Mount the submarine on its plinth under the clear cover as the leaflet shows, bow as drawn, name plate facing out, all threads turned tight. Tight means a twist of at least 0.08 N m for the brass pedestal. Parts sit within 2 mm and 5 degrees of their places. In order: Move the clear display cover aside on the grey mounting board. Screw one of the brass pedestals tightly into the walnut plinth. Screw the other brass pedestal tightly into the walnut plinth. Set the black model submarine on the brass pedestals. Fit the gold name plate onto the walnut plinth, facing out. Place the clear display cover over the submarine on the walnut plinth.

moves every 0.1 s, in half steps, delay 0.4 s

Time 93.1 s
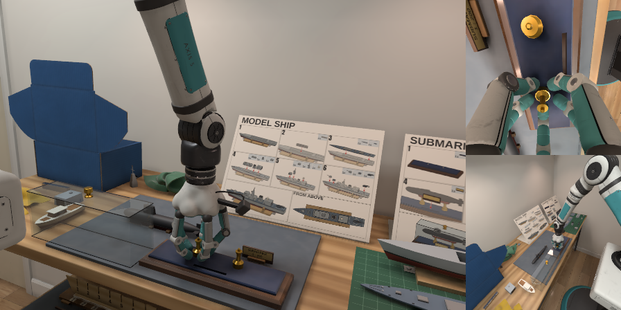C515 R488595408500600500405500470030t500477646i522493646m513519647r487518646l478493646e455443371

Rt500501500m499499500l501500500
Rt500505500i496501500m497496500r502497500l504501500
hold
Rt500505500i496501500m497495500r502497500l504501500
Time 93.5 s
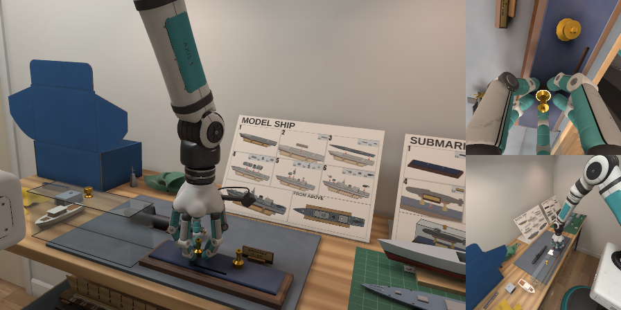C515 R488594408500600500412500452029t500477646i522493646m513519647r487518646l478493646e455443371

Rt500505500i496501500m497495500r503497500l505502500
R500500497500508500500i496501500r503497500
R500500497500544500500t500499500i496501500m499499499r503496500l504501500
R499500499500584500500t500503498i497501498m497496497r502497498l504501498
R499500499500604500500t500508496i492503495m493491494r505492495l510502494
